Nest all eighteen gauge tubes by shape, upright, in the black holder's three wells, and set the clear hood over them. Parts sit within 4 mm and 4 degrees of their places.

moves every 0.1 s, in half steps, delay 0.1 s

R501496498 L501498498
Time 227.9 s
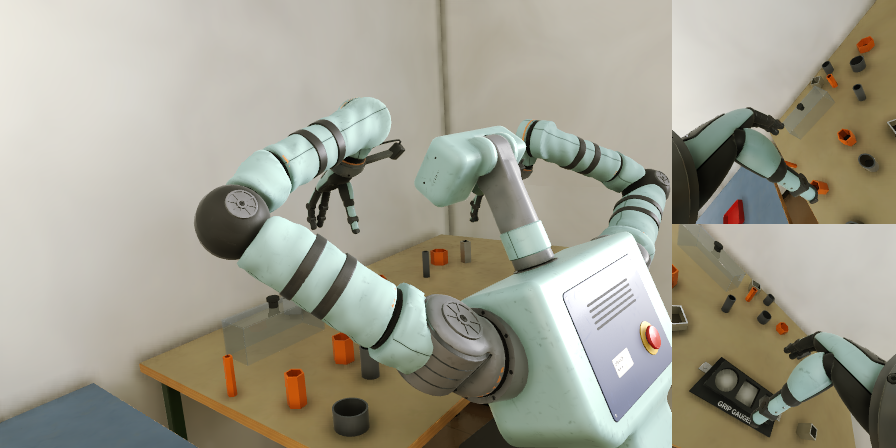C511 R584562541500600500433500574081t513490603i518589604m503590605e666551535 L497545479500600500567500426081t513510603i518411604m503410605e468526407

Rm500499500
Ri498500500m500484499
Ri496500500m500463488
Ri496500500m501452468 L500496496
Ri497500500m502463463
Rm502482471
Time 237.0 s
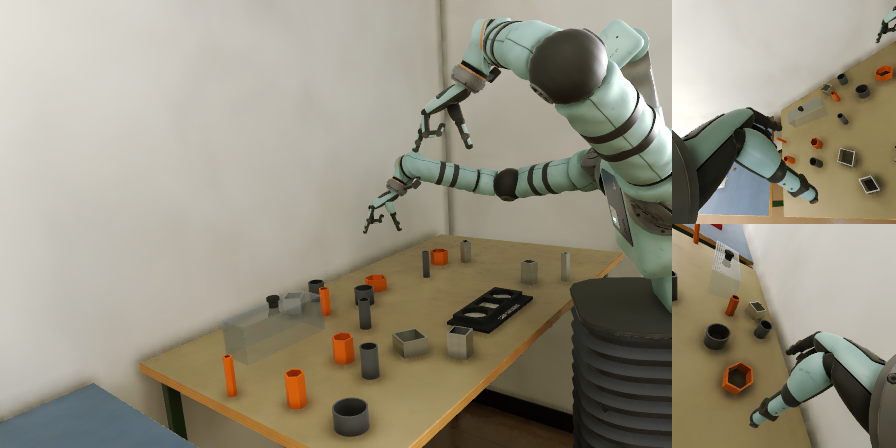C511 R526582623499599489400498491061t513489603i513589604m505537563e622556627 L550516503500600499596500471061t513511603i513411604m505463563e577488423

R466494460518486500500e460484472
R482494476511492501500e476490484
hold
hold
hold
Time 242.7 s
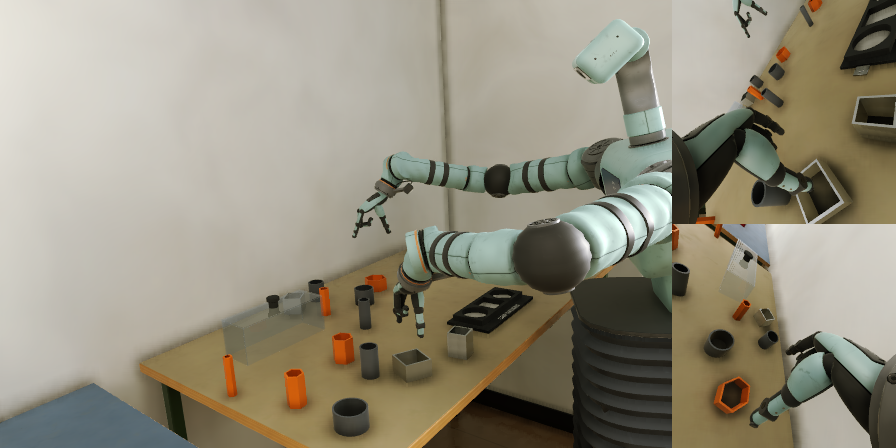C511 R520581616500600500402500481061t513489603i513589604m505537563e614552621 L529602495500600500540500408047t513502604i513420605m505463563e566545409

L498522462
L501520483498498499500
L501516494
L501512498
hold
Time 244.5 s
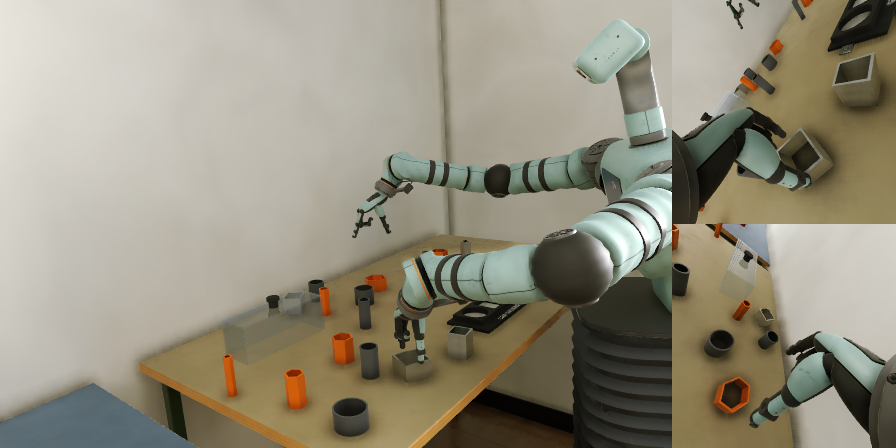C511 R520581616500600500402500481061t513489603i513589604m505537563e614552621 L528612488501600500536500407040t513497605i513426606m505463562e570548404

L503512499i500496500m500500501
L503506499
L502500501t500502500
hold
hold
R503512499t500502501i500498501 Lt500497500i500502500
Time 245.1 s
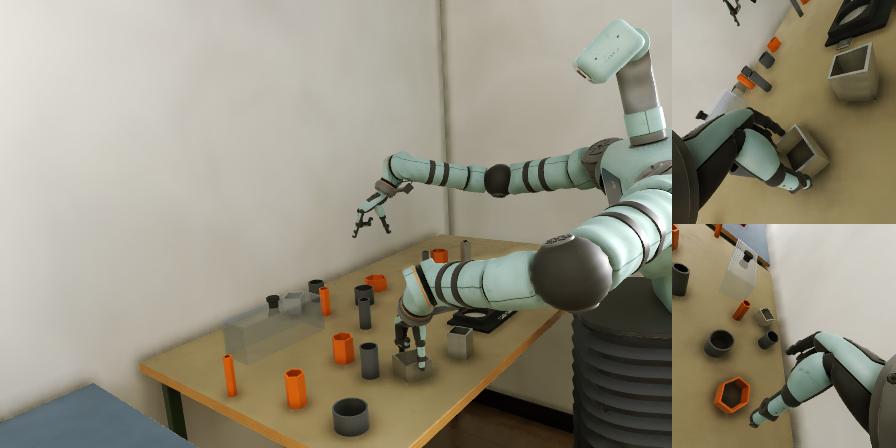C511 R520581616500600500402500481061t513489603i513589604m505537563e614552621 L528614488501600500536500407043t513499604i513423605m505463563e569549404

R503528499t500505501i500496501 L503498499t500495500i500505500
R503542499500498500500
R503554499t500505501i500495501 L502498501t500496500i500505500
R504564500i500497500 Lt500496500i500505500
R504568500499498502500t500503500i500499499 Lt500501500
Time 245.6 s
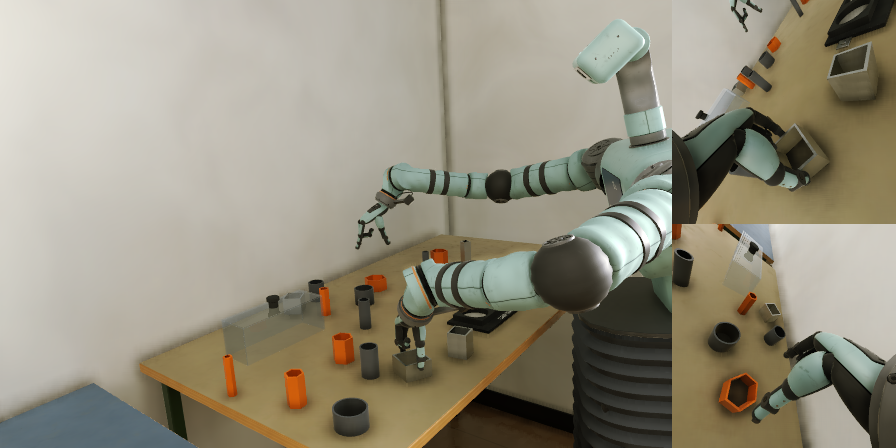C511 R520591616500600500402500480053t513494604i513581606m505537563e615557621 L528615488501600500536500407037t513495604i513427605m505463563e569550404

R503562499t500503500i499501499 Lt500497500
R503552499i500503498 L503494499t500492500i500508500m500500498
R503534499t500501499i500503498 L503486499t501485499i501512499m500500497
R503520499t500499500i500505499 L504472502i501513499
Rt500504500i500503499m500500499 L507452508t501485499i501514499m500500497
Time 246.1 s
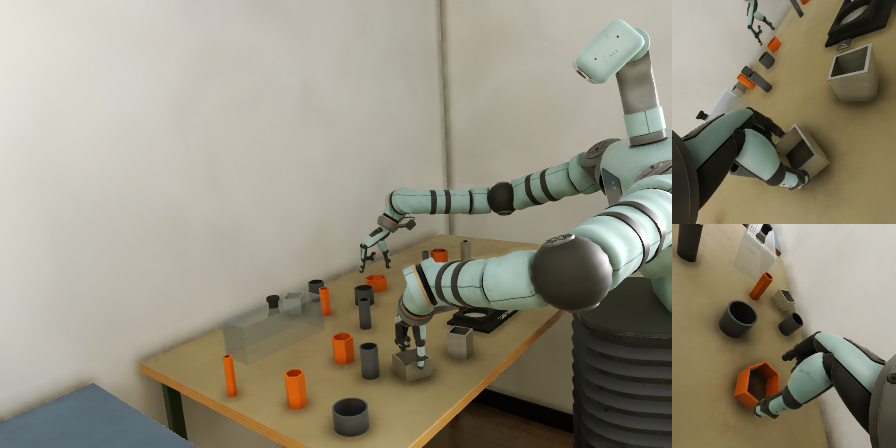C511 R520607616500600500402500479046t513498605i513577607m505537563e616565618 L528614488501600500536500407035t513494604i513430605m505463561e570549404

R504500500t499500500i500506498m500500499 L516438518500498500500m500500497
Ri500501499m500499500 L529436536498494499500
Rt500502500m500499500 L542444555498490499500m500500497e476476526
Rt500509501i500493502m500500498 L553466569499488497500
R502496501t500501500i499499500m500501500 L561486577499486497500
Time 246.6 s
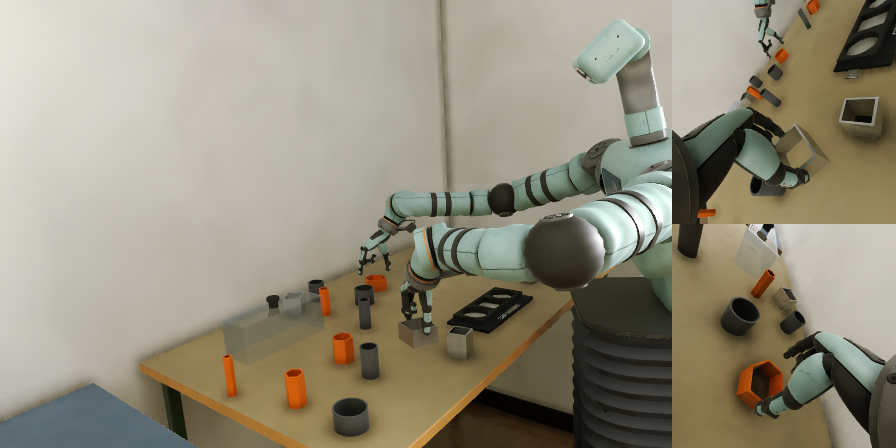C511 R520609616500600500402500479047t512499605i513581606m505536562e616566618 L534599496501600500541500409034t513493604i513430606m505463557e567542406

R502494501500498500500t500497499i500500499 L564492581501484498500m500500498
Rt500494499i500504498 L564496581502484496500
Rm500500501 L566496580500484496500
Ri500505498 L566496580500484496500m500499498
Ri500504498 L568496581502484496500
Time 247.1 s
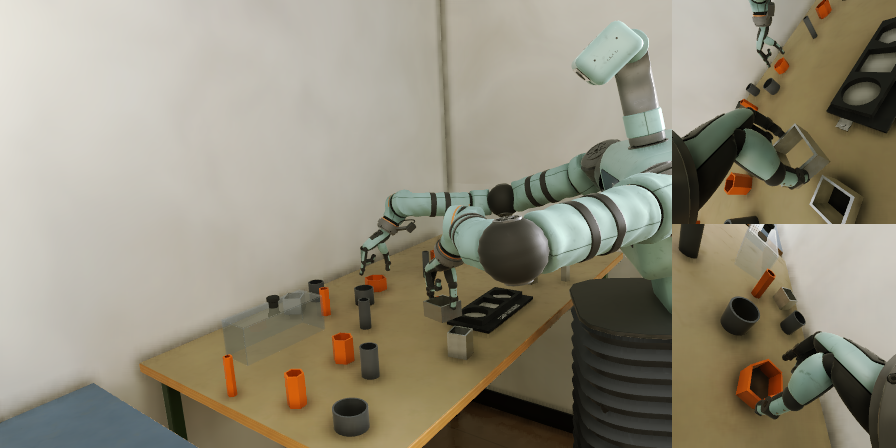C511 R520609616500600500402500478046t513499604i513578607m505537562e616566618 L551598518504600499553498416034t513493604i513430606m505463554e557546425

L567496578501482498500
L567498578499482497500
L568496576501484498500
L570496577502484496500
L569498575502484496500
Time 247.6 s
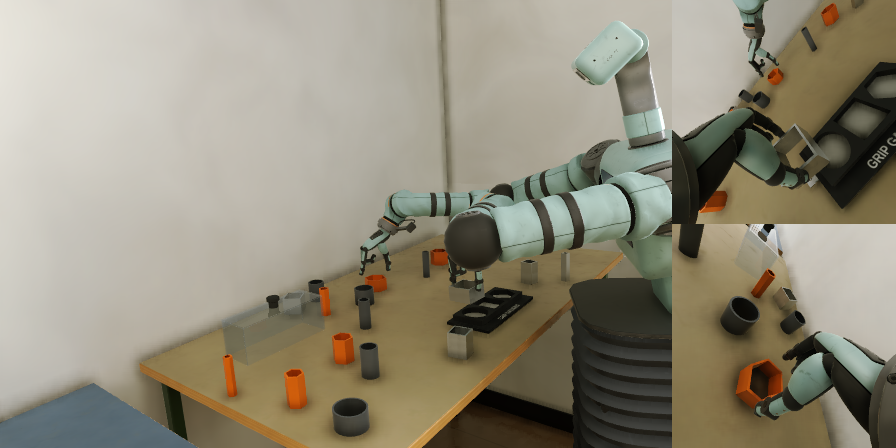C511 R520609617500600500402500478047t513498604i513578607m505537563e616566618 L569598541506600500566496425035t513493604i513430606m505462553e552549455

R502496496 L562504565501488498500
L551512551501490498500
L533516533
L517518515503496499500
L509516504
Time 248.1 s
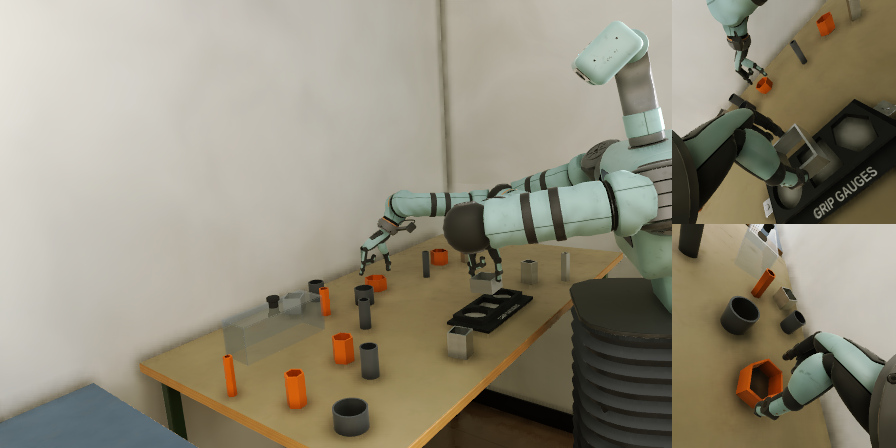C511 R520609617500600500402500478047t513498604i513578607m505537563e615566618 L584601558508600501574494433035t513493604i513430606m505462553e557550478

L504512500500500500500
L501510498
L501510498
hold
hold
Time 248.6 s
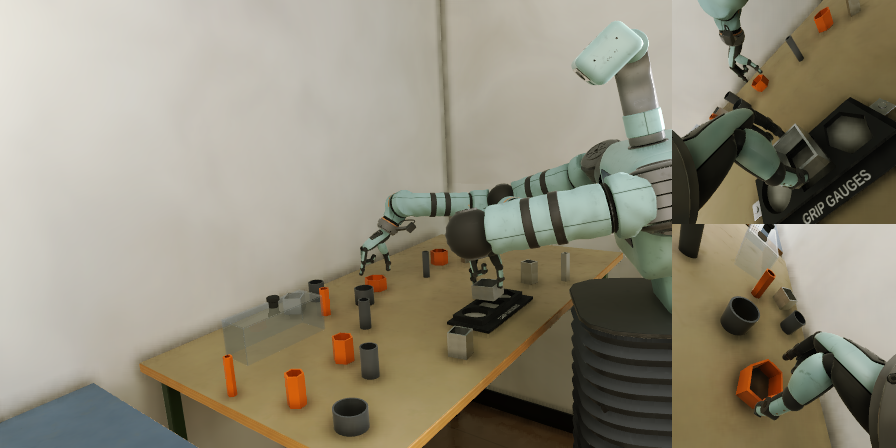C511 R520609616500600500402500478047t513498604i513578607m505537563e615566618 L585605559509600501575494434035t513493604i513430606m505462553e558554480

hold
hold
L502498496
L503498495
hold
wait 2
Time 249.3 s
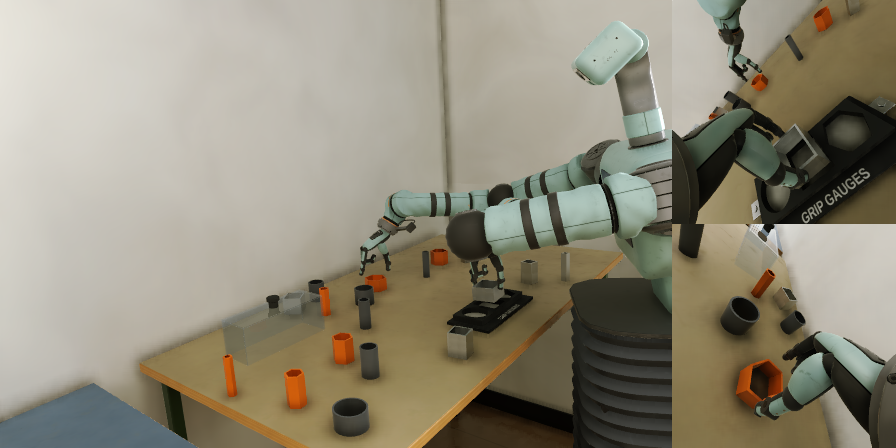C511 R520609616500600500402500478047t513498604i513578607m505537563e615566618 L585606558509600501575494434035t513493604i513430606m505462553e558554479

R504512497t500503500i500502498 L502502496
R504526497 L503508495502500501500
R504524497 L502506496
R502516496i500500499 L501502498
Ri500498500 L503502499
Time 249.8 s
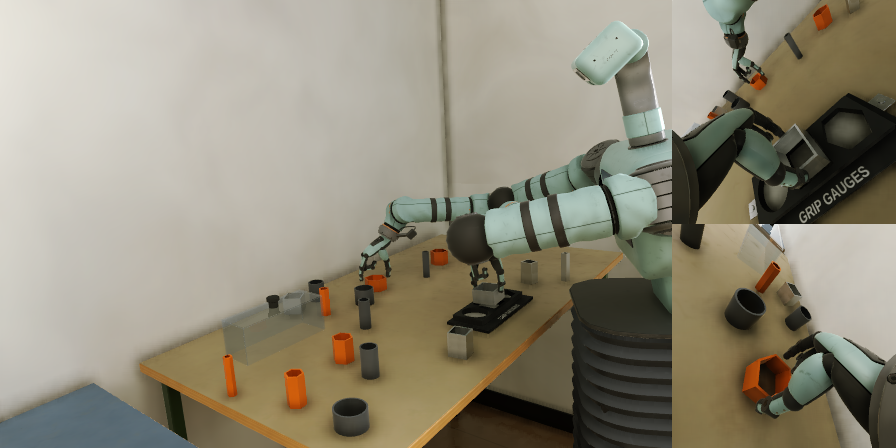C511 R520614616500600500402500478045t513501604i513580605m505537563e616568617 L585608558509600502575495434035t513493604i513430606m505462553e558555479

L502502496
L499500497
L497500496
L504504497500500509500
L507504499499500515500
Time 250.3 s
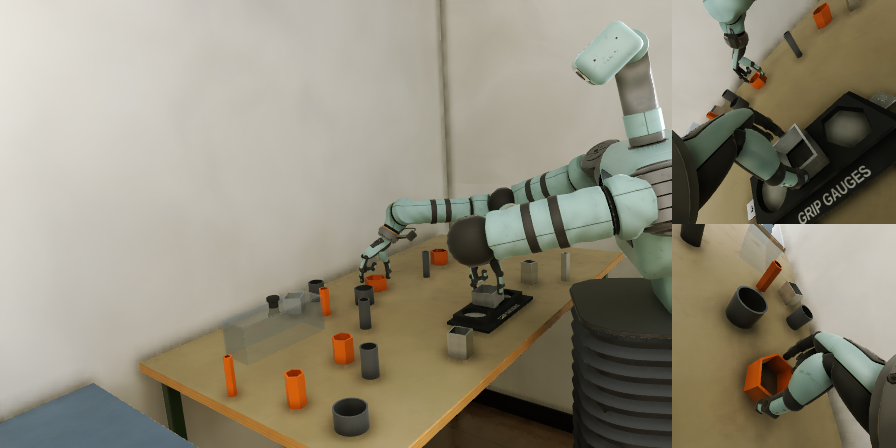C511 R520615616500600500402500478044t513501604i513578605m505537563e615568617 L584609558508600502575496434035t513493604i513430606m505462553e558556478

L507502499501500512500t499485499
L505498498500500504500
hold
hold
hold
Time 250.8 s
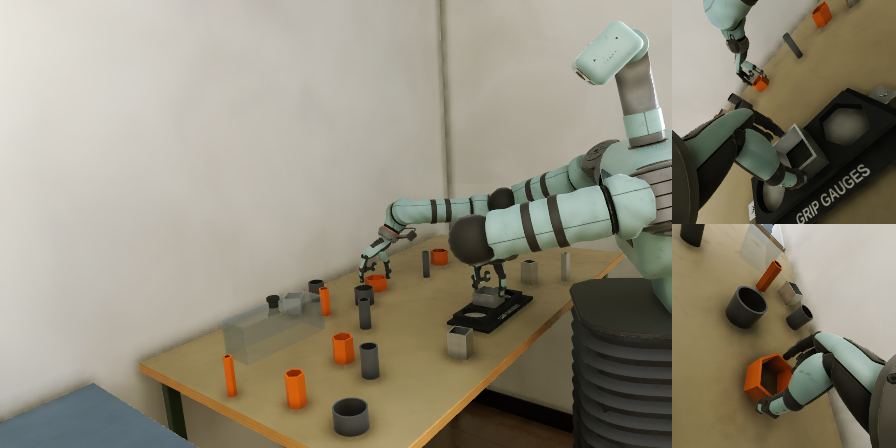C511 R520615616500600500402500478044t513501604i513578605m505537563e615568617 L585610558501600502575500434034t512493604i513430606m505462553e560557481

hold
R504498497t500506500i500494500 L503504499499500502500t501485499i501515498
L504510497
Ri500494500 L504506497497500501500
Rt500504500i500494500 L503502499497500501500
Rt500501500i500498500 L501500498
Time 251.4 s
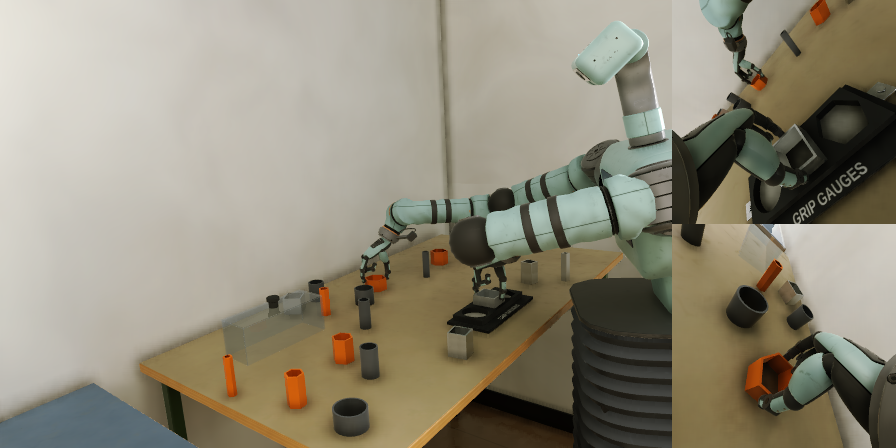C511 R520615616500600500402500478037t513506604i513573605m505537563e616568617 L586612558500600500575500434034t512493604i513430605m505462553e560557482

Rt500506500i500493500m500500499
Rt501512500i501489500m500500497
Rt501515499i501486499
Rm500500497
Rt501515499i501485499m500500497 Lt502485499i501514499
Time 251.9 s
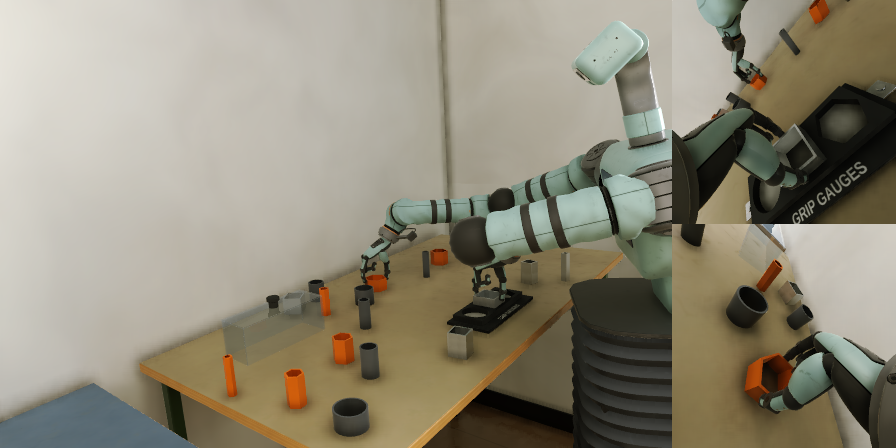C511 R520615616500600500402500478034t513507604i513571605m505537560e616568617 L586612558500600500575500434035t512493604i513430605m505462553e560558482

hold
Rm500500497
R501494498 Lt501489499i501511499
R504484497 Lt500496500i500504500
R506472496m500500498 L501498498t500501500i500499500
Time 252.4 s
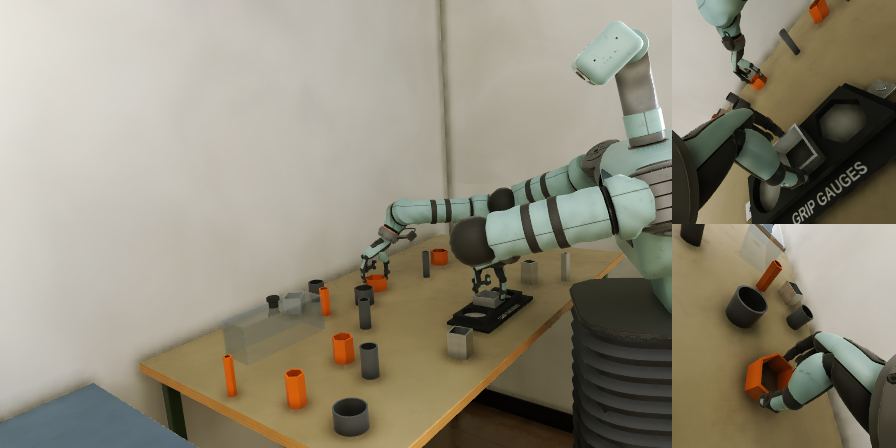C511 R520615616500600500402500478034t513507604i513570606m505537556e615568617 L586612558500600500575500434035t513493604i513430605m505462553e560558482

R514462489500496500500 Lt500501500i500499500
R526458482499490497500 L504494497t500502500i500498500
R553454468499480497500m500501498 L504478497t500502500i500498500
R578454453496470498500 L500460496t500506500i500494500m500500501
R588462449497464496500 L495456491t500508500i500491500m500501505
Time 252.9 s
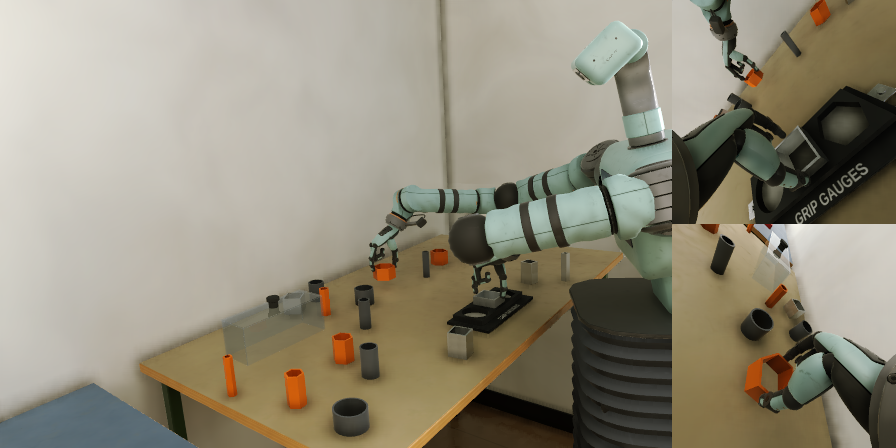C511 R529604611501600500405500468034t513507604i513570606m505537554e621566623 L586610558500600500575500434039t512496605i512427605m505462553e560557482

R587472446498460495500 L490462484m500502506
R585480447496460494500 L473468467m500501506
R584486449496462494500 L457474451m500500505
R582490448496462494500 L445486434500498500500
R582494448496460494500 L436494421m500500503
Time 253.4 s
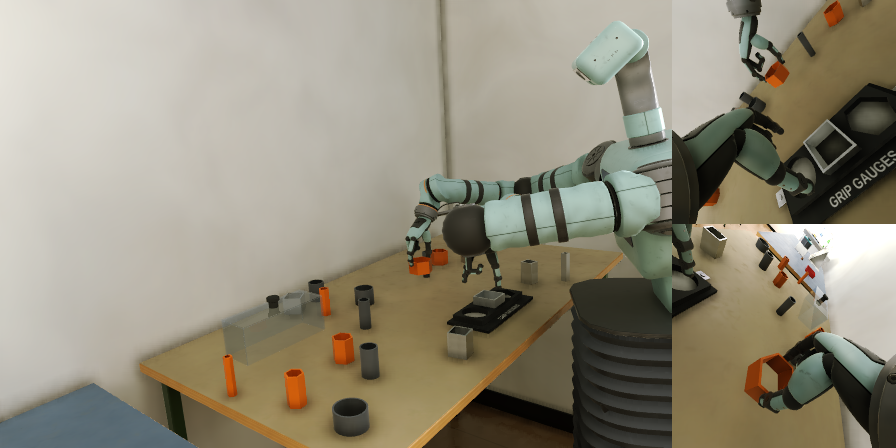C511 R553599597504600499423502436035t513507604i513570606m505538553e636564631 L578601550500600500575500434050t512504604i512418605m505464560e556550474

R582496448496460494500 L429496416
R582498448498462495500 L429498416500498500500m500500501
R584498449498462495500 L429498416
R587496448499460493500 L429498416
R587496446499460493500 L432498415498498499500e518478400
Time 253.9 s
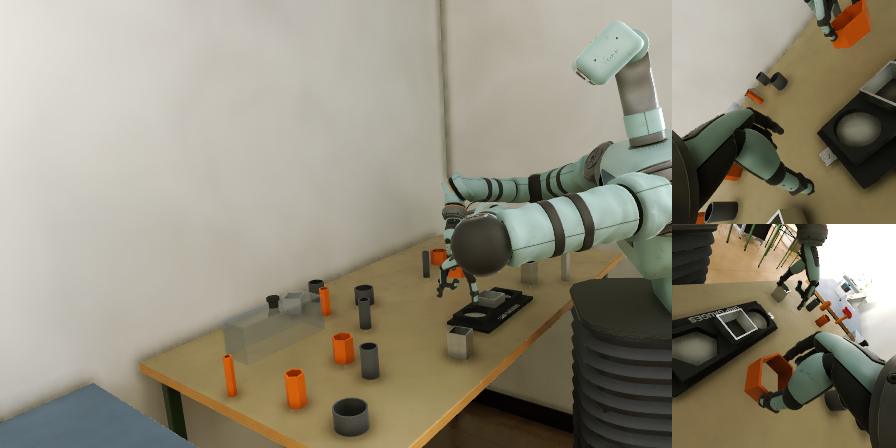C511 R575599584508600500451504413035t513507604i513570606m505538553e646563635 L558601527500600501576500435050t512504604i512418605m505464562e553549443

R587500446498462495500 L430498414e525474406
R574502455498470495500 L430498414500498500500e531478411
R556506467500478496500 L432498415
R535512477500484496500 L433498413499498502500
R520518485499492497500 L433498413499496502500
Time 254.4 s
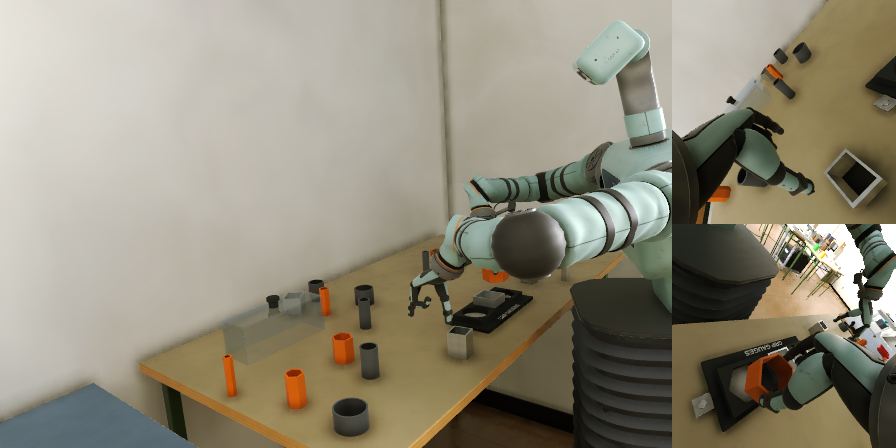C511 R595600572511599503477506403035t513507604i513570606m505538553e651562636 L539601503500600500577500436050t512504604i512418605m505464562e561543416

R511518492498496499500 L435496414
R506516496 L435496414500498500500
R504514500 L435498412
R502510501 L435498412
R500504500 L435496412500498500500
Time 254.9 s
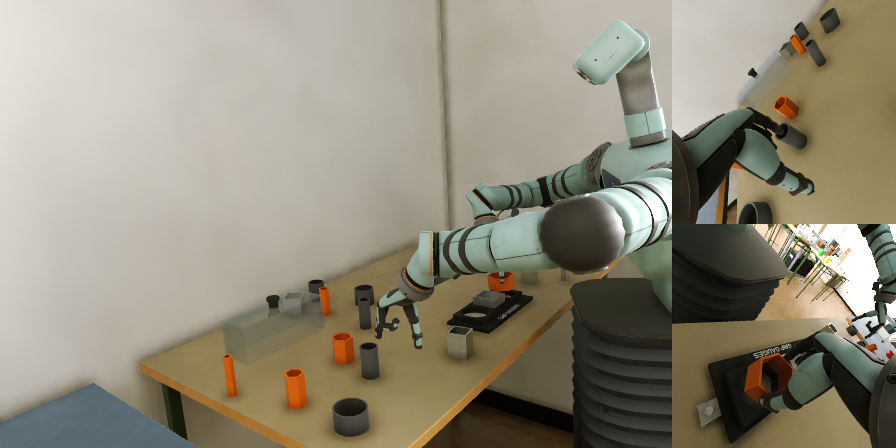C511 R597605571512599503480505402035t513507604i513570606m505538553e652565635 L520601478500600500578500437050t512504604i512418605m505464562e571537401

L437496413
R503498499 L438498411
L440500412499498502500
L449508425
L461516442e493512506
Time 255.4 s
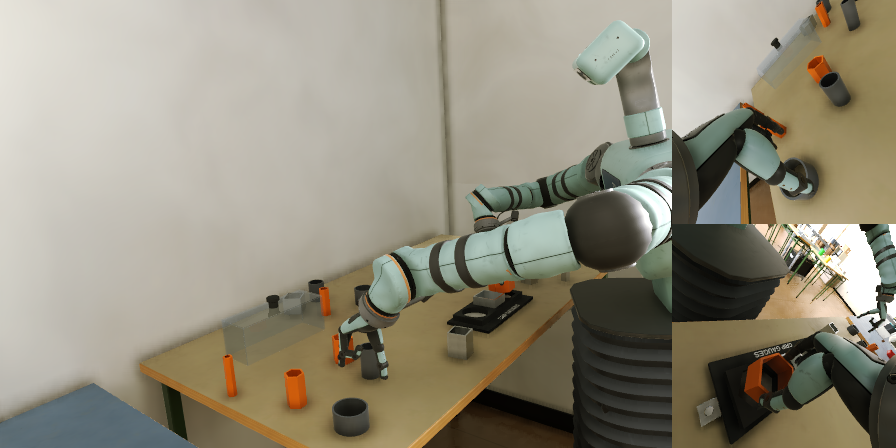C511 R597606571512599503480505402035t513507604i513570606m505538553e652566635 L502602454500600501579500438050t512504604i512418605m505464562e576535396

L477522465
L490520484
L498516495
L503512499
L503506499
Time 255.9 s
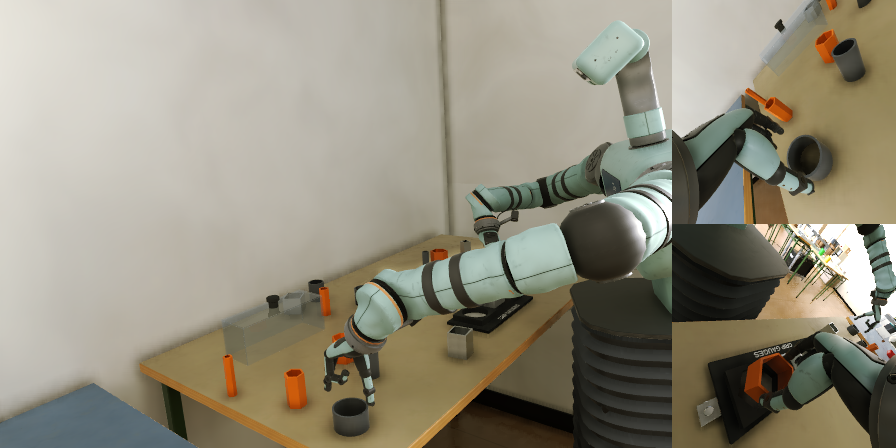C511 R597606571512599503480505402035t513507604i513570606m505538553e652566635 L497608447500600501579500438050t512504604i512418605m505464562e575538397

L502500501
hold
hold
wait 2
R502498501 L504496502
hold
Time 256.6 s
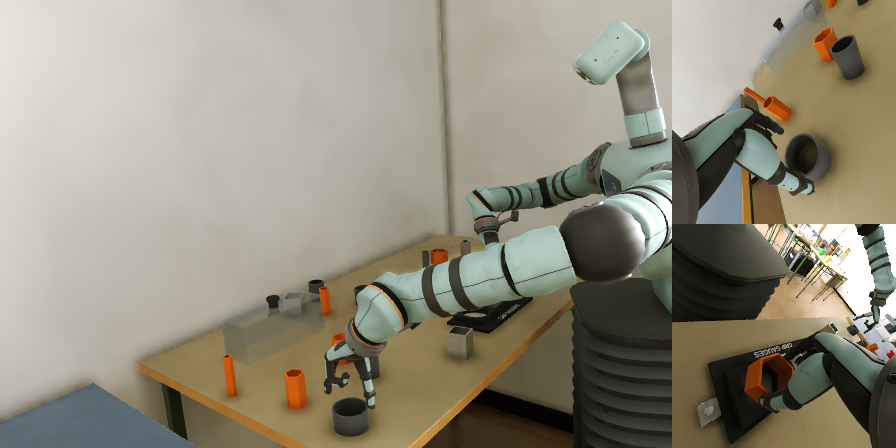C511 R597606571512599503480505402035t513507604i513570606m505538553e652566635 L497609447500600500579500438050t512504604i512418605m505464562e575539397

hold
R503504504 L501504503t500497500i500502500
R505510504 L500512504t500496501i500504501
R504508502501500498500 L501516503t500498500i500502500
R503504499 L502516501t500497500i500503500
